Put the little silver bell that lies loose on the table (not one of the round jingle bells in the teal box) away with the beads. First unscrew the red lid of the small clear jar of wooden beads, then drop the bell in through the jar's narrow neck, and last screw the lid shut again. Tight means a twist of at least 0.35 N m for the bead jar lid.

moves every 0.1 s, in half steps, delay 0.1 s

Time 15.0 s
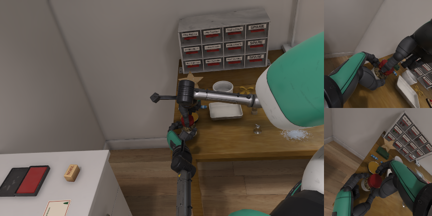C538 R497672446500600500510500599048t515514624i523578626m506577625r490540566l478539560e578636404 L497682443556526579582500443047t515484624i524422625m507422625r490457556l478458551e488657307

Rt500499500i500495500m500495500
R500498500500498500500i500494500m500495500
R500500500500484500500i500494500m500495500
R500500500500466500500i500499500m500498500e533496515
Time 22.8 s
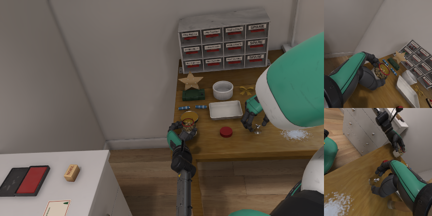C538 R561687441500600500403500474041t515519624i524575625m506575625r490540566l479540559e645615400 L497682443555526579582500443047t515484624i524422625m507422625r490457556l478458551e488657307

R500500500i500501500
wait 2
Rt500505500i500495500m500495500
hold
Ri500495500m500495500
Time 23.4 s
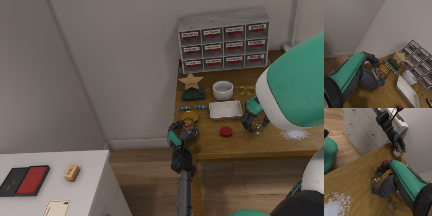C538 R561687441500600500403500475039t515520624i524574625m506573625r490540567l479540559e645615400 L497682443555526579582500443047t515484624i524422625m507422625r490457556l478458551e488657307

Rt500504500i500495500m500495500
Ri500495500m500495500
R500500500t500504500i500495500m500495500
Rt500504500i500495500m500495500
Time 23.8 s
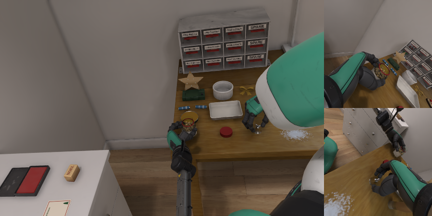C538 R561687441500600500403500475028t515524624i524567625m506567625r490540567l479540559e645615400 L497682443555526579582500443047t515484624i524422625m507422625r490457556l478458551e488657307

Rt500504500i500495500m500495500
Rt500504500i500495500m500495500
Rt500504500i500495500m500495500
Rt500504500i500495500m500495500
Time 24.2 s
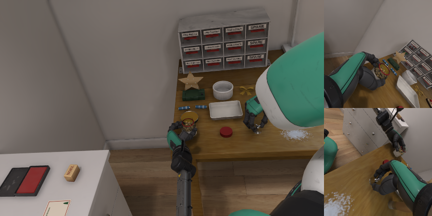C538 R561687441500600500403500475017t515529624i524561626m506560626r490540567l479540559e645615400 L497682443556526579582500443047t515484624i524422625m507422625r490457556l478458551e488657307

Rt500504500i500494500m500494500
Rt500499500i500499500m500494500
Rt500504499i499497499m500498499r500500499 Lt503454482i497524495
Rt500511497i499496498m500497497r500500498l500500499
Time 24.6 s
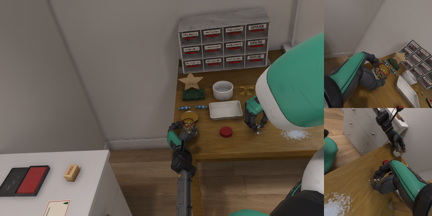C538 R561687441500600500403500475013t515528625i524558626m506555626r490540567l479540559e645615400 L497682443555526579582500443047t515484624i524422625m507422625r490457556l478458551e488657307

Rt501514496i499495498m500497497r500500497l500500497
Rt501512497r500500497
R500502500m500495498r500500497l501501498
Rr500500497l501501498
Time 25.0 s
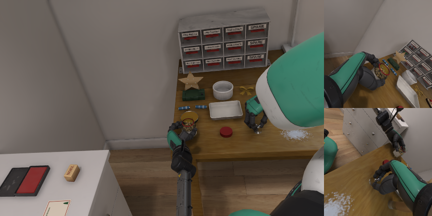C538 R561687441500600500403500475011t515531624i524558626m506557625r490540563l478540556e645615400 L497682443556526579582500443047t515483624i523422626m507422625r490457556l478458551e488657307

Rr500500497l501501498
Rt501512497i499494498r500500497l500500498
Rt501514496i498493498m499494497r500501497l500500498
Rt501515496m499493497l500500498
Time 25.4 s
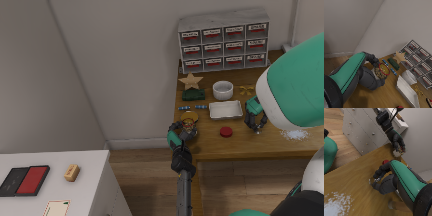C538 R561687441500600500403500475011t515531624i524558626m506556625r490540560l479541554e645615400 L497682443556526579582500443047t515483624i523422626m507422625r490457556l478458551e488657307

Rr500501498l500501498
Rr500501498
Ri499492497l500501499
hold
Rr499501499l500500499
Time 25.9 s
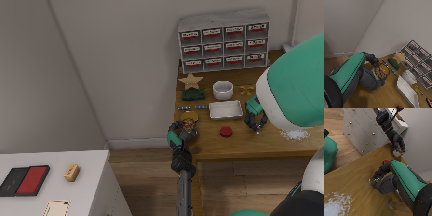C538 R561687441500600500403500474011t515531624i524557626m505556625r490541557l478542551e645615400 L497682443556526579582500443047t515483624i523422626m507422625r490457556l478458551e488657307

hold
R497500501
R494484501
R490462500
R484432502500502500500
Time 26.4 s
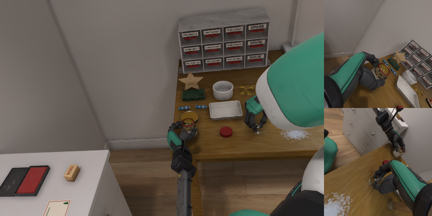C538 R560686441500600500403500475009t515532624i524557625m505555625r490542556l478542551e645615400 L497682443556526579582500443047t515483624i523422626m507422625r490457556l478458551e488657307

R476410500
R460400502500504500500e489486512
R442406504500504500500e472506520
R412428505500504500500
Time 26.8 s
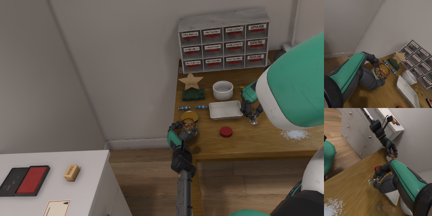C538 R556670441500600500403500476006t515534624i524556625m505555625r490542556l478542551e645612402 L497682443555526579582500443047t515483624i523422626m507422625r490457556l478458551e488657307

R387452506500504500500
R368476505500504500500
R362490508500504500500
R360498506500504500500
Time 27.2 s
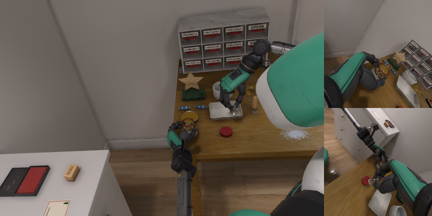C538 R535659443500600500402500479006t515534624i524556625m505555625r489542556l478542551e629621409 L497682443555526579582500443047t515483624i523422626m507422625r490457556l478458551e488657307

R365500507502504501500
R376502505
R393504505502504501500
R423512503
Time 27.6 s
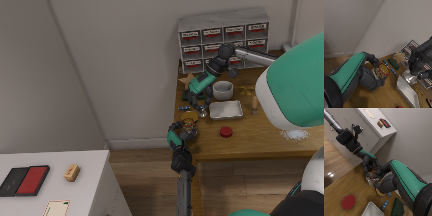C538 R508659444500600499402500481006t515534624i524556625m505555625r489542556l478542551e603626413 L497682443555526579582500443047t515483624i523422626m507422625r490457556l478458551e488657307

R453522502
R480520501
R494510501
hold
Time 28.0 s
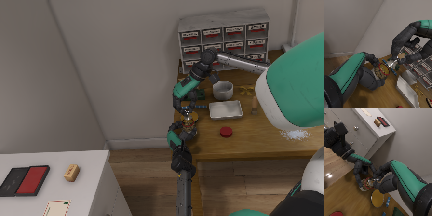C538 R497662445500600499402500482006t515534624i524556625m505555625r489542556l478542551e592626413 L497682443555526579582500443047t515483624i523422626m507422625r490457556l478458551e488657307

R502500501502500501500
hold
hold
R498512503
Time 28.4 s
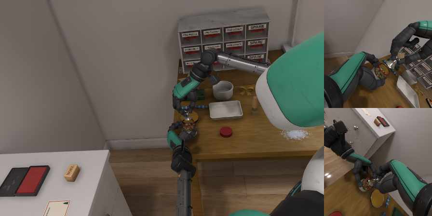C538 R497662445500600500402500482006t515534624i524556625m505555625r489542556l478542551e592627413 L497682443556526579582500443047t515483624i523422626m507422625r490457556l478458551e488657307

R496522507
R497528505
R496524502
R498516499
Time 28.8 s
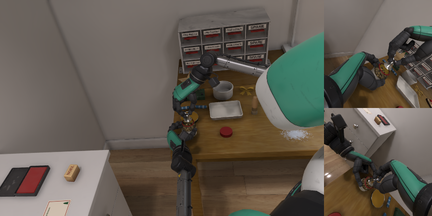C538 R497666446500600500402500482006t515534624i524556625m505555625r489542556l478542551e591628412 L497682443556526579582500443047t515483624i523422626m507422625r490457556l478458551e488657307

hold
R500500500
hold
R500500500t502511496m500493496r500501500
Rt501505498i499497499m500497498
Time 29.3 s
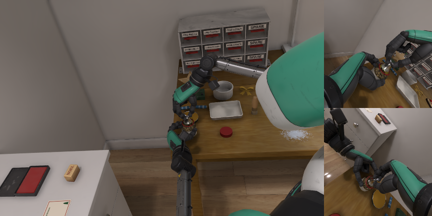C538 R496668446500600500402500483006t515534624i524556625m505555625r489542556l478542551e591628412 L497682443556526579582500443047t515483624i523422626m507422625r490457556l478458551e488657307

R500498500t499500500i500499500m500500501r500499500
R500496500t500499500i500501500m500501500r500499500
R500494500t500499500i500502500m500502500
R503486499t500498500i500503500m500503500
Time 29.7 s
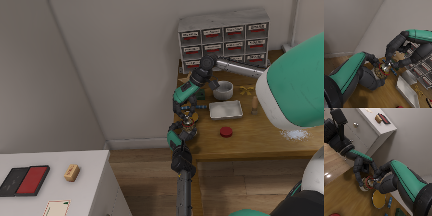C538 R496668446500600500402500483009t515533624i524557625m505556626r490542556l478542551e591628412 L497682443556526579582500443047t515483624i523422626m507422625r490457556l478458551e488657307

R507472500500498500500t500497500i500503500m500503500
R523462499500496500500t500492500i500509500m500511500r500500503l500499503e522482510
R547460495500492500500t500487500i500514500m500515500r500499503
R578470495500490500500t500483500i500518500m500518500r500499507l501498506
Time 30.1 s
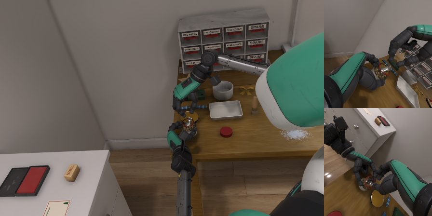C538 R498663446500600500402500481018t515529624i524562625m505561625r490542557l478541551e593627413 L497682443556526579582500443047t515483624i523422626m507422625r490457556l478458551e488657307

R605486492498490499500t500482500i500518500m501518500l501499503 Lt505454481
R613510490498488499500t500482501i499517500m501518500
R606532490498488499500t500487500i499514500m501514500r500500502l500500502
R584554494498488499500r500500502
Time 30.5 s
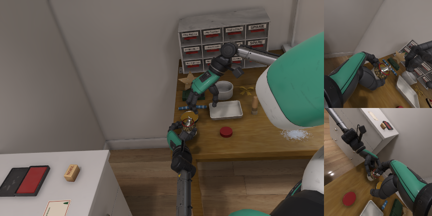C538 R516660444500600501403500474063t514507624i524585626m506585626r490541563l478540556e610626412 L497682443556526579582500443047t515483624i523422626m507421625r490457556l478458551e488657307

R558568496498490499500t501498500i500503500r500500502
R538568497498492499500l501500501
R524554497498494499500l501500501
R514532500
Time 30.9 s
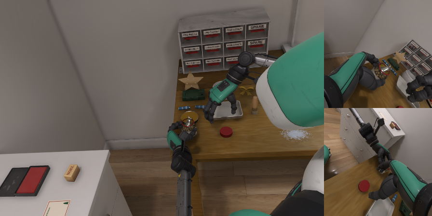C538 R530672443500600500405500468077t515500625i523593626m507593626r490540566l478540558e621628409 L497682443556526579582500443047t515483624i523421626m507421625r490457556l478458551e488657307

R506514499500498500500l500500501
hold
hold
hold
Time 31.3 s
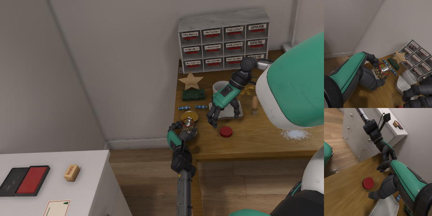C538 R531676442500600500406500466077t515501625i523593626m507593626r490541566l479539559e622629408 L497682443555526579582500443047t515483624i523421626m507421625r490457556l478458551e488657307

hold
hold
hold
hold
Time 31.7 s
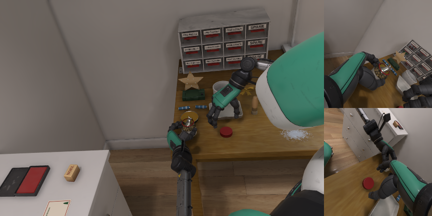C538 R531676442500600500406500466077t515501625i523593626m507593626r490541566l478539559e622629408 L497682443555526579582500443047t515483624i523421626m507421625r490457556l478458551e488657307

hold
hold
hold
hold
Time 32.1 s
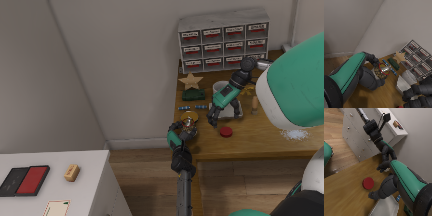C538 R531676442500600500406500466077t515501625i523593626m507593626r490541566l478539559e622629408 L497682443555526579582500443047t515483624i523421626m507421625r490457556l478458551e488657307

hold
hold
hold
hold
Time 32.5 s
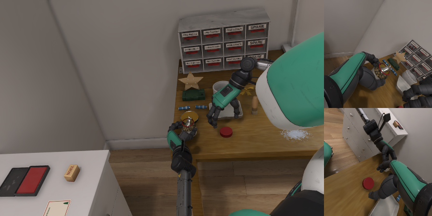C538 R531676442500600500406500466077t515501625i523593626m507593626r490541566l478539559e622629408 L497682443555526579582500443047t515483624i523421626m507421625r490457556l478458551e488657307

hold
hold
hold
hold
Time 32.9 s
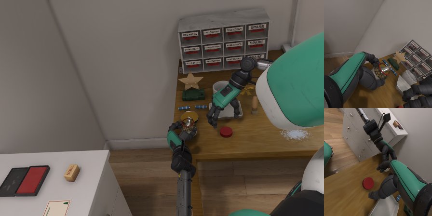C538 R531676442500600500406500466077t515501625i523593626m507593626r490541566l478539559e622629408 L497682443555526579582500443047t515483624i523421626m507421625r490457556l478458551e488657307

hold
hold
hold
hold
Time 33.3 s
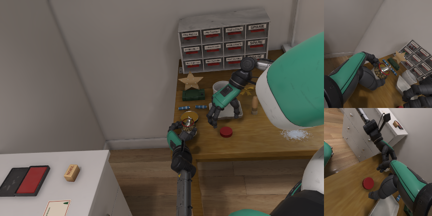C538 R531676442500600500406500466077t515501625i523593626m507593626r490541566l478539559e622629408 L497682443555526579582500443047t515483624i523421626m507421625r490457556l478458551e488657307

hold
hold
hold
hold
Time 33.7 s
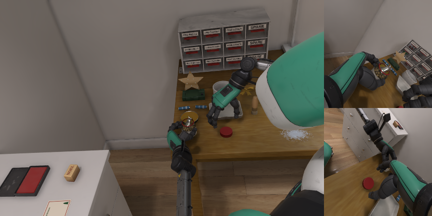C538 R531676442500600500406500466077t515501625i523593626m507593626r490541566l478539559e622629408 L497682443555526579582500443047t515483624i523421626m507421625r490457556l478458551e488657307

Lt503455482i498525494m499523493
hold
hold
hold
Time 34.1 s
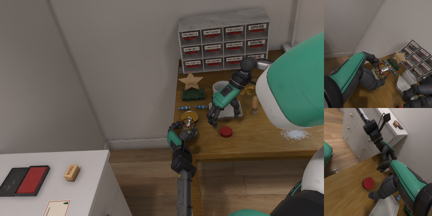C538 R531676442500600500406500466077t515501625i523593626m507593626r490541566l478539559e622629408 L497682443556526579582500443047t515483624i524422626m506421625r490457556l478458551e488657307

hold
hold
hold
hold
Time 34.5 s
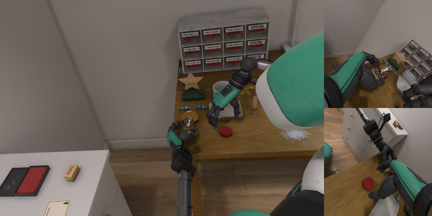C538 R531676442500600500406500466077t515501625i523593626m507593626r490541566l478539559e622629408 L497682443556526579582500443047t515483624i524422626m506421625r490457556l478458551e488657307

hold
hold
hold
hold
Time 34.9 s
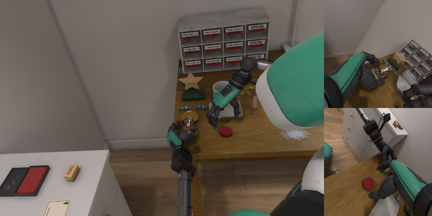C538 R531676442500600500406500466077t515501625i523593626m507593626r490541566l478539559e622629408 L497682443556526579582500443047t515483624i524422626m506421625r490457556l478458551e488657307

hold
hold
hold
hold
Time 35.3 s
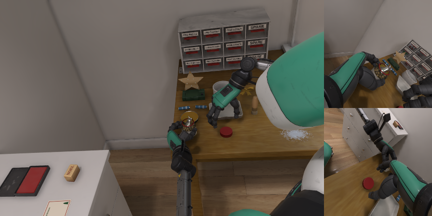C538 R531676442500600500406500466077t515501625i523593626m507593626r490541566l478539559e622629408 L497682443556526579582500443047t515483624i524422626m506421625r490457556l478458551e488657307

hold
hold
hold
hold
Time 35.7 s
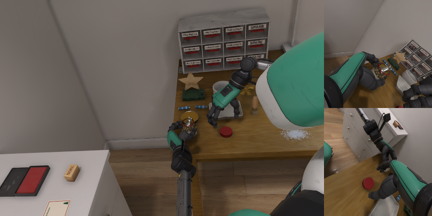C538 R531676442500600500406500466077t515501625i523593626m507593626r490541566l478539559e622629408 L497682443556526579582500443047t515483624i524422626m506421625r490457556l478458551e488657307

hold
hold
hold
hold
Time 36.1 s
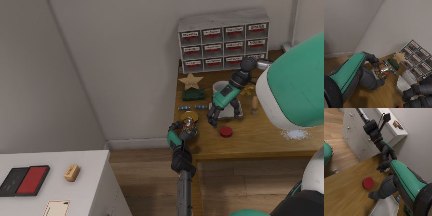C538 R531676442500600500406500466077t515501625i523593626m507593626r490541566l478539559e622629408 L497682443556526579582500443047t515483624i524422626m506421625r490457556l478458551e488657307

hold
hold
hold
hold
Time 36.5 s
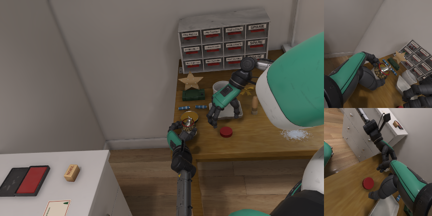C538 R531676442500600500406500466077t515501625i523593626m507593626r490541566l478539559e622629408 L497682443556526579582500443047t515483624i524422626m506421625r490457556l478458551e488657307

hold
hold
hold
hold
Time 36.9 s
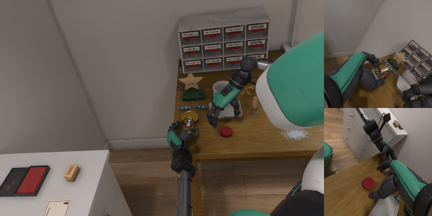C538 R531676442500600500406500466077t515501625i523593626m507593626r490541566l478539559e622629408 L497682443556526579582500443047t515483624i524422626m506421625r490457556l478458551e488657307

hold
hold
hold
hold
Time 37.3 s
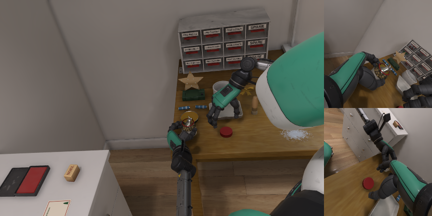C538 R531676442500600500406500466077t515501625i523593626m507593626r490541566l478539559e622629408 L497682443556526579582500443047t515483624i524422626m506421625r490457556l478458551e488657307

hold
hold
hold
hold
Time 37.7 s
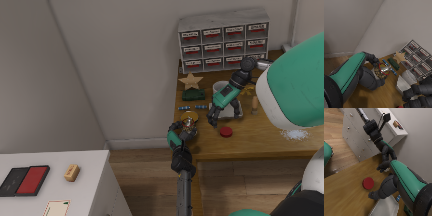C538 R531676442500600500406500466077t515501625i523593626m507593626r490541566l478539559e622629408 L497682443556526579582500443047t515483624i524422626m506421625r490457556l478458551e488657307

R499516502t500502500i500498500m500498500
R499532502t500504500i500496500m500495500
R500550500i500496500 Lt505455482
R499552502t500504500i500496500m500495500
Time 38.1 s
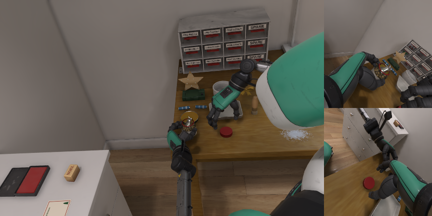C538 R531679442500600500406500466073t515502625i523591626m507591626r490541566l478539559e622630408 L497682443556526579582500443047t515483624i524422626m506421625r490457556l478458551e488657307

R498550499t500504500i500496500m500496500
R500538500i500496500
R500522500t499500500i501500500
Rt500509500i500496500m500495499r500500499l501500499
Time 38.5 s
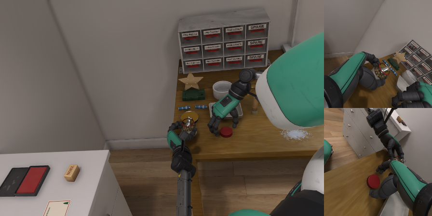C538 R531688443500600500406500466064t516507625i523585626m507585626r490541566l478539559e620633406 L497682443555526579582500443047t516483624i524422626m506421625r490457556l478458551e488657307

Rt500501500i500499500m500499500r500500501l501500500
Rt500505500i500497500m500498500r500499500
Rt500498500i500501500m500502500r500500501
Ri500499500m500499500
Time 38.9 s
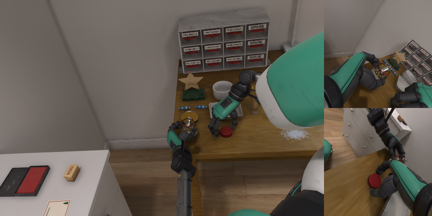C538 R531689443500600500406500466057t515511625i524583626m507583625r490540566l479539559e620633406 L497682443555526579582500443047t516483624i524422626m506421625r490457556l478458551e488657307

R500500500t500504500i500495500m500495500
R500502500t500504500i500495500
Rt500504500i500495500m500495500
Rt500504500i500495500m500495500
